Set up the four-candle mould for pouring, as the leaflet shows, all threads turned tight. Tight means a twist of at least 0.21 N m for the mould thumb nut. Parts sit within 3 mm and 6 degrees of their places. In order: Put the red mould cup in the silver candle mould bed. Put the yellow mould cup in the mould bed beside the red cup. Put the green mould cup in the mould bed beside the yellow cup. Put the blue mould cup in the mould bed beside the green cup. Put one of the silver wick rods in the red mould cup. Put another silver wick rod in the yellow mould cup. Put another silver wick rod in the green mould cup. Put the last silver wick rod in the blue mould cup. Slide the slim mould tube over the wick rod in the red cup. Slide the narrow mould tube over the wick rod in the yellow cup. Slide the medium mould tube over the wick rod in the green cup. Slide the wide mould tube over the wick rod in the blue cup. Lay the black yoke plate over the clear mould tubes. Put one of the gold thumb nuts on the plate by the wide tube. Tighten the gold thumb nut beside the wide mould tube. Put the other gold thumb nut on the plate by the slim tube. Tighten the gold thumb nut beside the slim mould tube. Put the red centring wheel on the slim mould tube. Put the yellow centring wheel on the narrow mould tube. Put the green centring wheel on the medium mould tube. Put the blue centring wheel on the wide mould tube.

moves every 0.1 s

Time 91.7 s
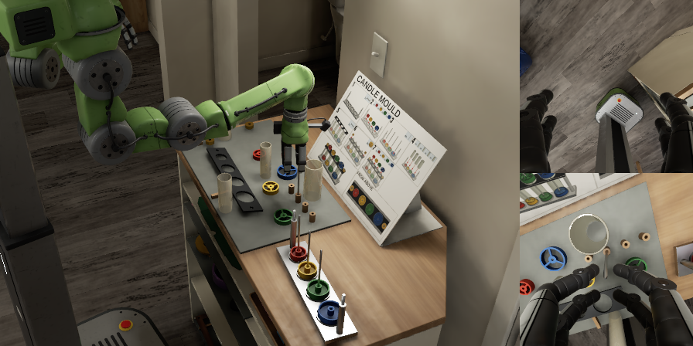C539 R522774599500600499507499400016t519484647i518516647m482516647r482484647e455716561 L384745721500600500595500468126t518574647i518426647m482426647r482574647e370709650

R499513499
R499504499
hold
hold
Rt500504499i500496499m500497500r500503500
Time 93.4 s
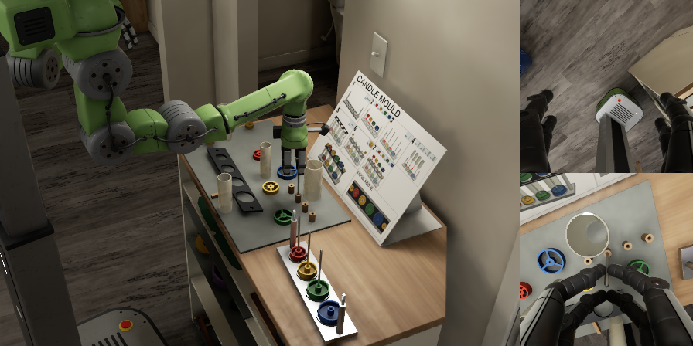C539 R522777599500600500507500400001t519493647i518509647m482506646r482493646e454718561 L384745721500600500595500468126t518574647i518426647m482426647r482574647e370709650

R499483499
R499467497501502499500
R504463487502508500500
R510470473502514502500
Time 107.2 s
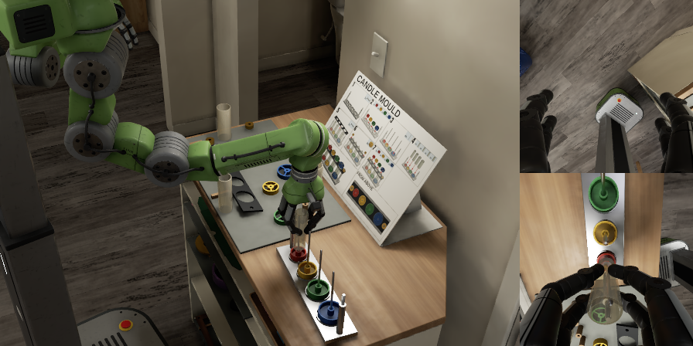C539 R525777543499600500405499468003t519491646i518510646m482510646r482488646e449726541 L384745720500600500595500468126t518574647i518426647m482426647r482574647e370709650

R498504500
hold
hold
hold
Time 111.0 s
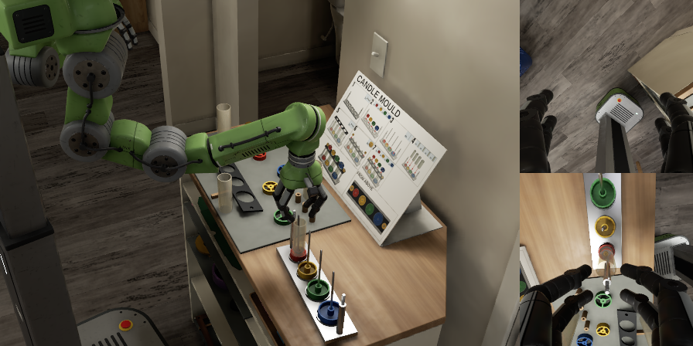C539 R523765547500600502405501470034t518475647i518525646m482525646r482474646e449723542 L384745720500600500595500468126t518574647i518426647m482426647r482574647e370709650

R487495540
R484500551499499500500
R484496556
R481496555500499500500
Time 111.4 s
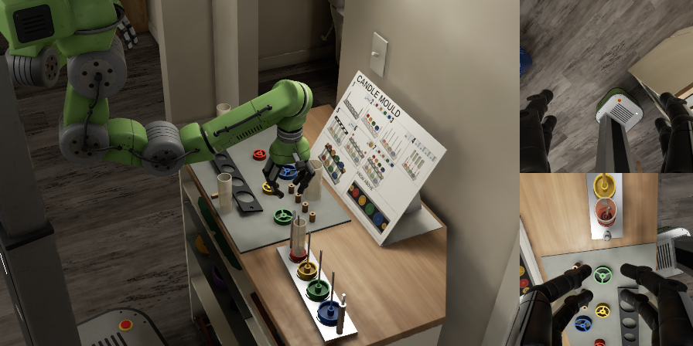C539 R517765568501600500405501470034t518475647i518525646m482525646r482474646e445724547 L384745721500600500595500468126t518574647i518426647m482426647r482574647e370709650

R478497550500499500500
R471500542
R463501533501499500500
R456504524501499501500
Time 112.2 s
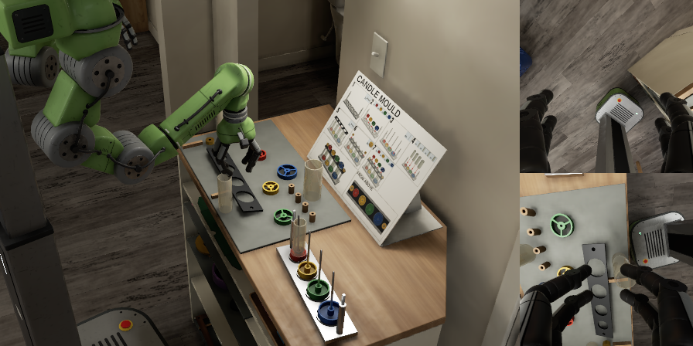C539 R483768590501600500405501468034t518475647i518525646m482525646r482474646e426729546 L384745721500600500595500468126t518574647i518426647m482426647r482574647e370709650

R467514501
R481509500
hold
hold
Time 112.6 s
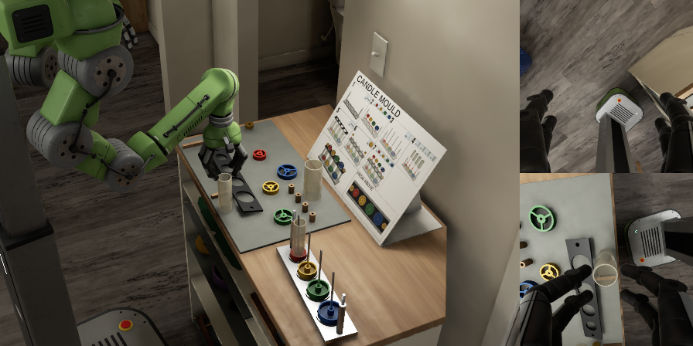C539 R477772591501600500405501468034t518475647i518525646m482525646r482474646e421732542 L384745721500600500595500468126t518574647i518426647m482426647r482574647e370709650

hold
R500513498
R501525498500500501500
R501527498
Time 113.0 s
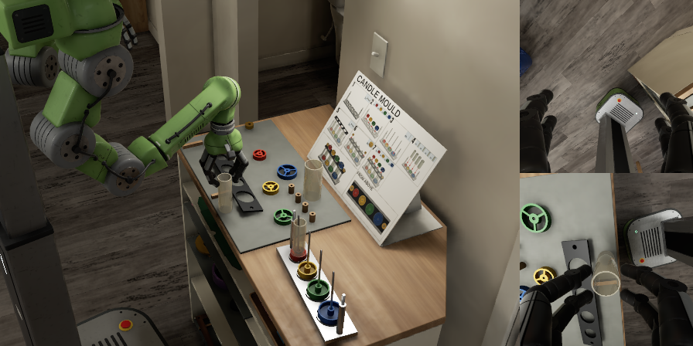C539 R477778591499600500405499468034t518475647i518525646m482525646r482474646e421734542 L384745721500600500595500468126t518574647i518426647m482426647r482574647e370709650

R500524498
R500521498
R500518499
R499511499
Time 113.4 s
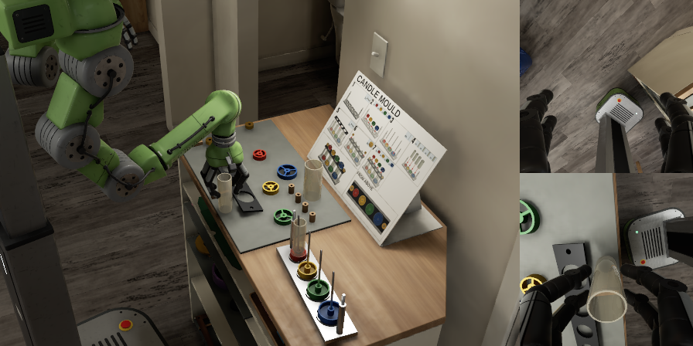C539 R477787590499600500405499468034t518475647i518525646m482525646r482474646e420738542 L384745721500600500595500468126t518574647i518426647m482426647r482574647e370709650

hold
hold
hold
hold
Rt500503500i500498500m500497500r500502500
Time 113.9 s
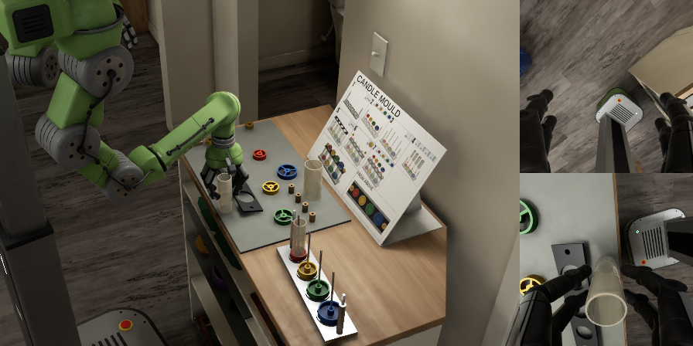C539 R477787590499600500405500468034t518475646i518525646m482525646r482474646e420739541 L384745721500600500595500468126t518574647i518426647m482426647r482574647e370709650

Rt500508500i500492500m500492500r500508500
Rt500512500i500489500m500488500r500511500
Rt500510500i500489500m500489500r500511500
Rt500499500i500495500m500500499r500504500
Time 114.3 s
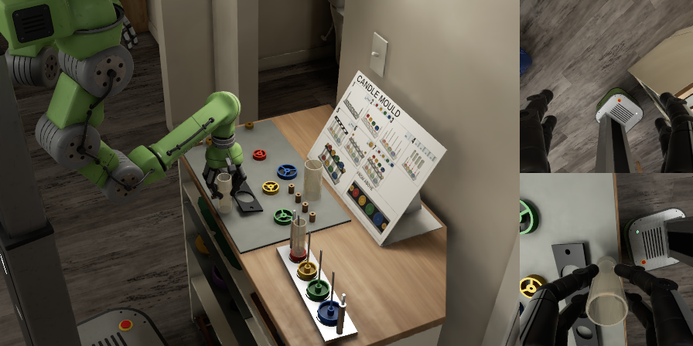C539 R477787590500600500405500468018t518484648i518518647m482518648r482483647e420739541 L384745721500600500595500468126t518574647i518426647m482426647r482574647e370709650

Rt500503498i500496498m500495497r500503498
R500500499t500507497i500492496m500490496r500508497
Rt500511496i500488495m500485495r500513495
R500497499
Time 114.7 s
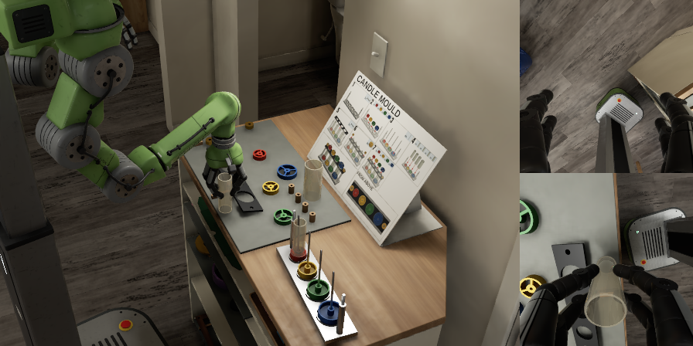C539 R477787590499600500405499468015t519485646i518516646m482516646r482483646e420739541 L384745721500600500595500468126t518574647i518426647m482426647r482574647e370709650

R500484497499500501500m500488496
R502470495
R515464493499500501500i500488496
R528466490498500502500
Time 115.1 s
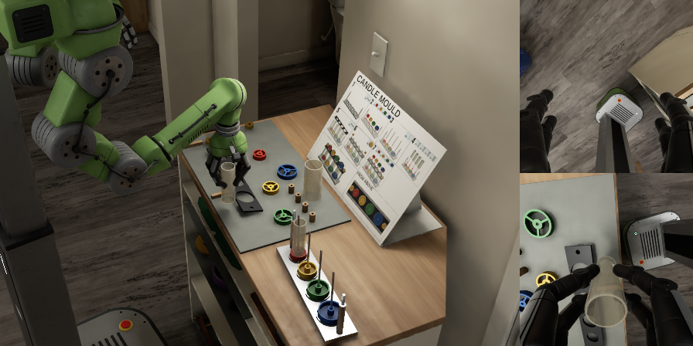C539 R481776588498600499405498468015t519485646i518516646m482516646r482483646e422734543 L384745721500600500595500468126t518574647i518426647m482426647r482574647e370709650

R541468488497500502500
R548471485
R551473481498500499500
R550474477
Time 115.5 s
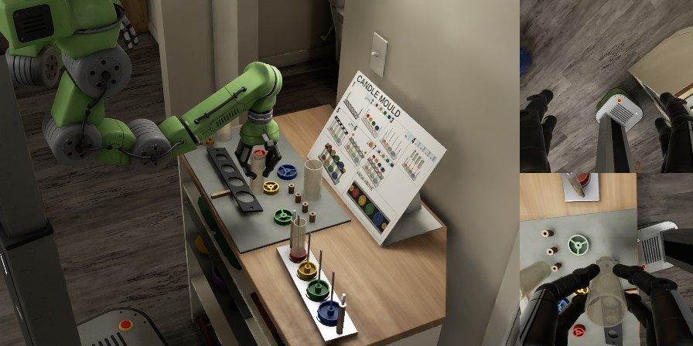C539 R501764582497600496405495468015t519485646i518516646m482516646r482483646e436724550 L384745721500600500595500468126t518574647i518426647m482426647r482574647e370709650

R545474472500500498500
R541474467500500497500
R537475462500500496500
R535476457500500496500
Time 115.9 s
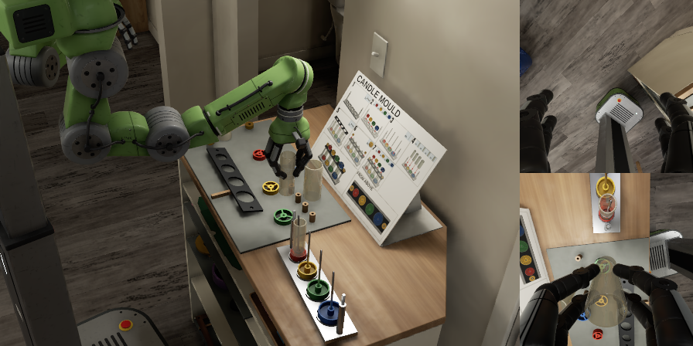C539 R519753568500600496405499468015t519485646i518516646m482516646r482483646e448716550 L384745721500600500595500468126t518574647i518426647m482426647r482574647e370709650

R531478453
R526480450499501497500
R519483447
R512488445
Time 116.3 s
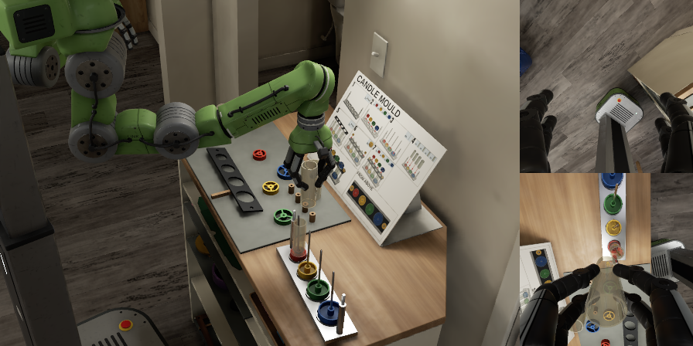C539 R529746547502600496405501469015t519485646i518516646m482516646r482483646e455710544 L384745721500600500595500468126t518574647i518426647m482426647r482574647e370709650

R505495447
R499504453499500500500e498495486 Le500501501
R496519465499499501500
R496533478500499501500
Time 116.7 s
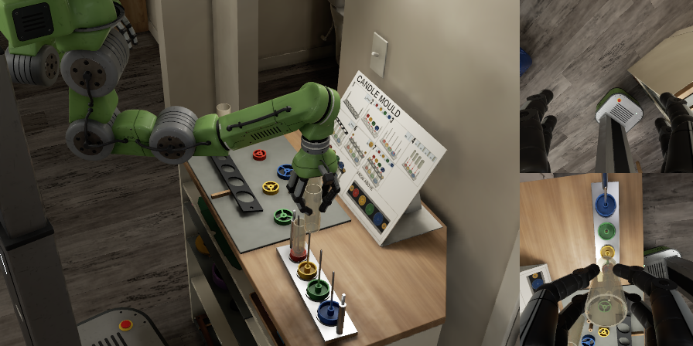C539 R529750529501600496405500468015t519485646i518516646m482516646r482483646e455708538 L384745720500600500595500468126t518574647i518426647m482426647r482574647e370709650

R497548491501499501500
R499554499502500500500
R499554503502500500500
R499548504502500500500
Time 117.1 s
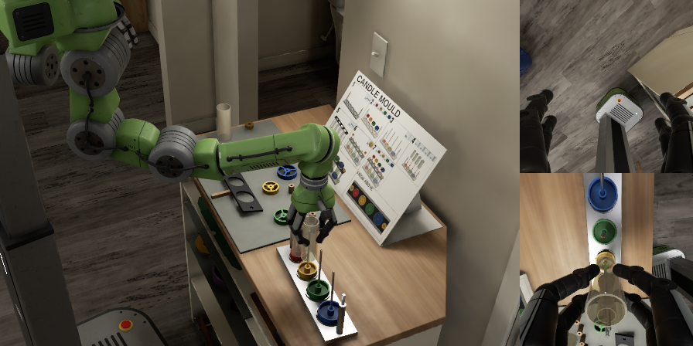C539 R529772528499600499405499468015t519485646i518516646m482516646r482483646e454720537 L384745720500600500595500468126t518574647i518426647m482426647r482574647e370709650

R499529504
R499510502501500499500t499508497i501488495m501488496r501512495
hold
hold
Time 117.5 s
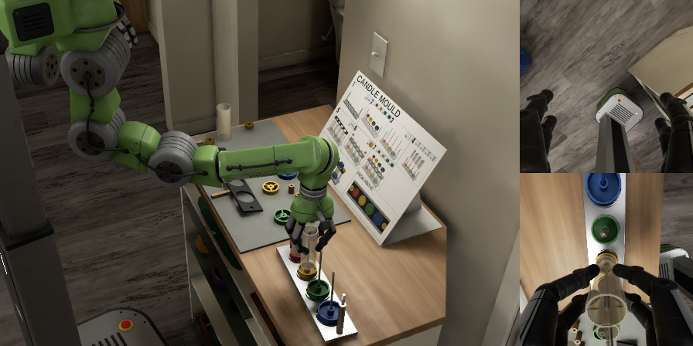C539 R529778529500600500405500468015t519485646i518516646m482516646r482484646e453723537 L384745720500600500595500468126t518574647i518426647m482426647r482574647e370709650

hold
Ri501489496m501488496r501512495
R500504500
R499511500501500500500
R499516500
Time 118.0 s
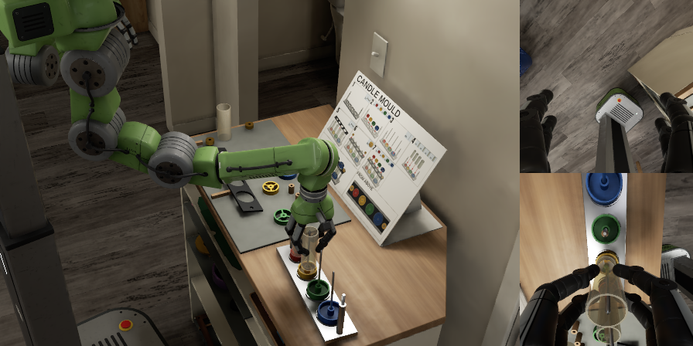C539 R529780530500600500405500467015t519485646i518516646m482516646r482484646e453724537 L384745720500600500595500468126t518574647i518426647m482426647r482574647e370709650

R499515500i501488496m501488496r501512496
R499511500i501488496m501488496r501512496
Ri501488495m501488496r501512495
Ri501488495m501488496r501512495
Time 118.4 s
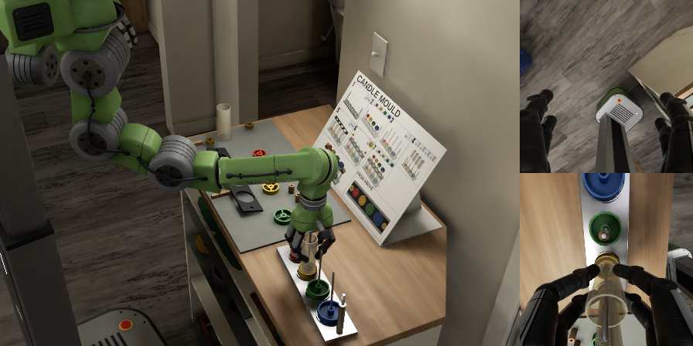C539 R529784530500600501405500468015t519485646i518516646m482516646r482484646e453726537 L384745720500600500595500468126t518574647i518426647m482426647r482574647e370709650

Ri501488495m501488496r501512495
Ri501489496m501488496r501512496
Ri501489496m501488496r501512496
Ri501489496m501488496r501512496
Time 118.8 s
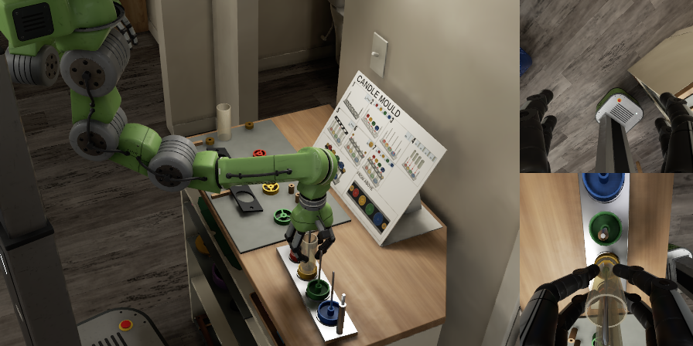C539 R529784530500600501405500468015t519485646i518516646m482516646r482483646e453726537 L384745720500600500595500468126t518574647i518426647m482426647r482574647e370709650

Ri501489496m501488496r501512495
Rt500505499i501494498m501494498r501507498
Rt500501500i500499500m500499500r500501500
Rt500499500i500501500m500501500r500499500
Rt500498500i500501500m500501500r500499500
Ri500502500m500502500r500498500
Rt500498500i500502500m500503500r500498500
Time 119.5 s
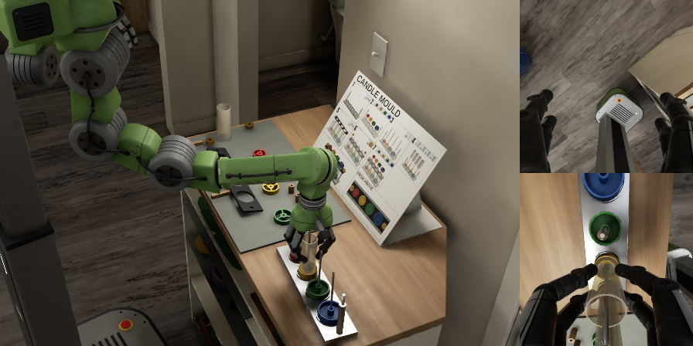C539 R529784530500600501405500468020t519482647i518519646m482519647r482481646e453726537 L384745720500600500595500468126t518574647i518426647m482426647r482574647e370709650

Rt499491500i500508500m500509500r500491500
Rt499487499i500510500m500511500r500489500
Rt500491500m500508500r500493500
Rt500497500
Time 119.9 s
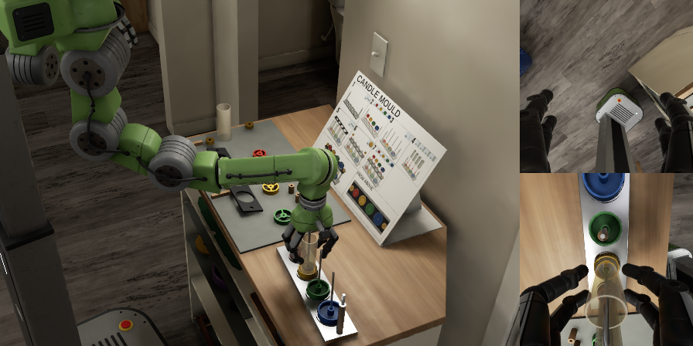C539 R529785530500600501405500468041t518471646i518528646m482529647r482471646e453726537 L384745720500600500595500468126t518574647i518426647m482426647r482574647e370709650

Rm500501500
hold
R500491499
R501473499
R500459501500500501500
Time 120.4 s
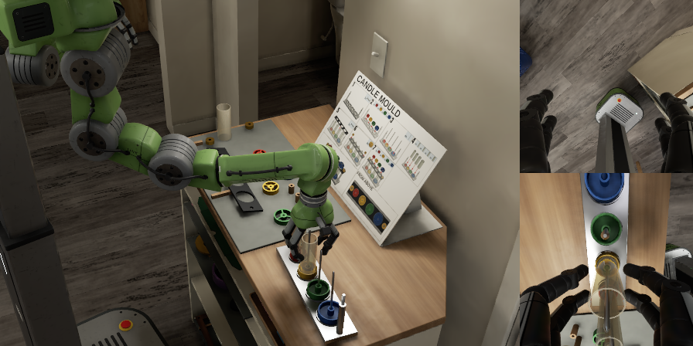C539 R530780529500600501405500468042t518471647i518529646m482529647r482471646e453724537 L384745720500600500595500468126t518574647i518426647m482426647r482574647e370709650

R495456508
R489461518501500501500
R484469531
R481479544
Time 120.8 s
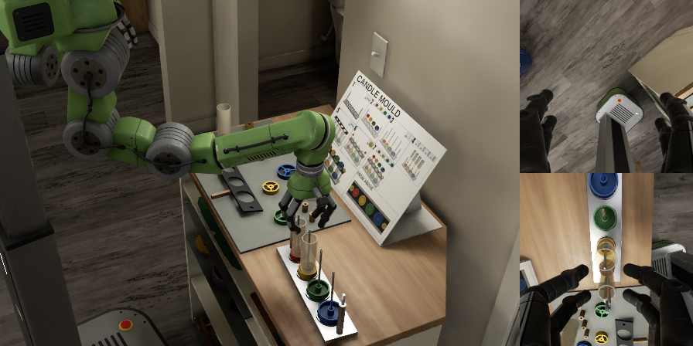C539 R526764537500600501405500468042t518471647i518529646m482529647r482471646e451718539 L384745720500600500595500468126t518574647i518426647m482426647r482574647e370709650

R479487553501499501500
R477493558
R476498562
R475502563
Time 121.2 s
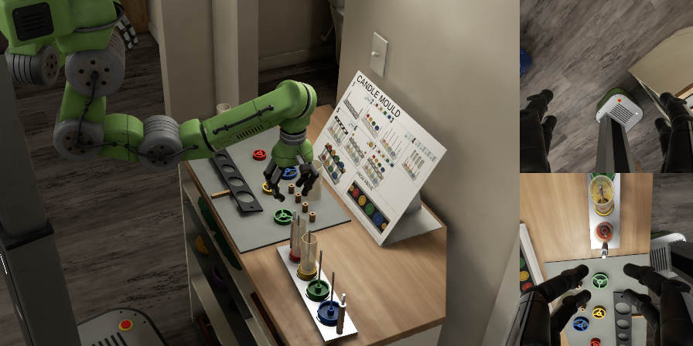C539 R517760560500600501406500467042t518471647i518529646m482529647r482471646e445719545 L384745721500600500595500468126t518574647i518426647m482426647r482574647e370709650

R475503564
R474504564502500501500
R474505564
R474505564
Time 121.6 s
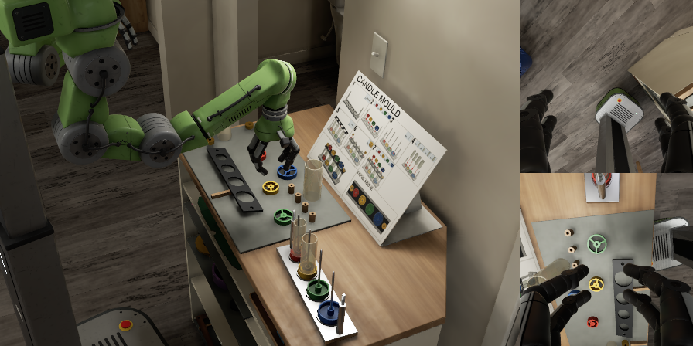C539 R507762587499600502406500467042t518471647i518529646m482529647r482471646e442721552 L384745721500600500595500468126t518574647i518426647m482426647r482574647e370709650

R474505564
R473505563502500501500
R473505563
R474505562502500500500
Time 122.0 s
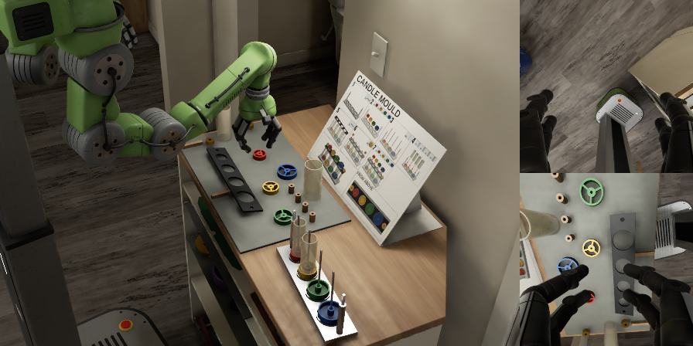C539 R497764614499600503406499467042t518471647i518529646m482529647r482471646e443724563 L384745721500600500595500468126t518574647i518426647m482426647r482574647e370709650

R475505561
R475505560502500500500
R474505560
R475505559502501501500
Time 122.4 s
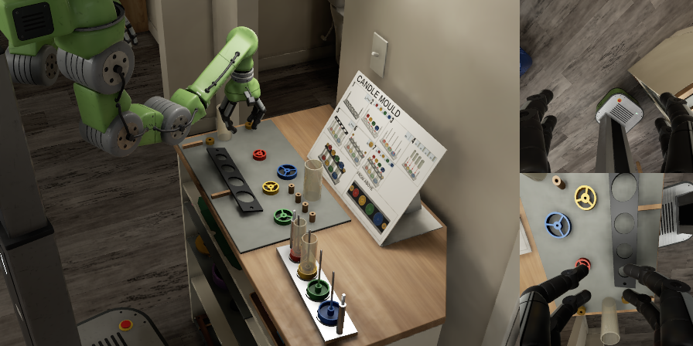C539 R486766640499600503406500467042t518471647i518529646m482529647r482471646e444723577 L384745721500600500595500468126t518574647i518426647m482426647r482574647e370709650

R476505558
R477505556503500500500
R478506553
R480507548
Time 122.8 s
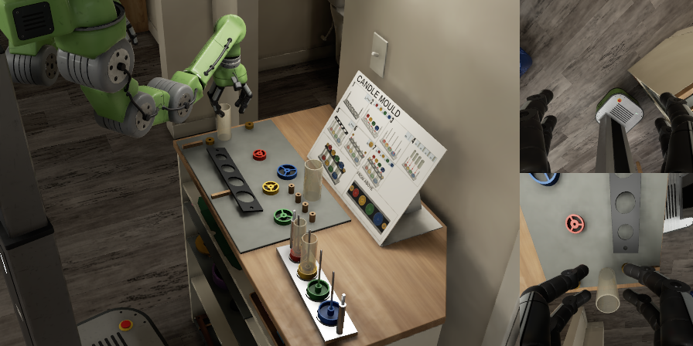C539 R477769664498600504406499467042t518471647i518529646m482529647r482471646e445719593 L384745721500600500595500468126t518574647i518426647m482426647r482574647e370709650

R483507542
R488506530
R493502514503500500500
hold
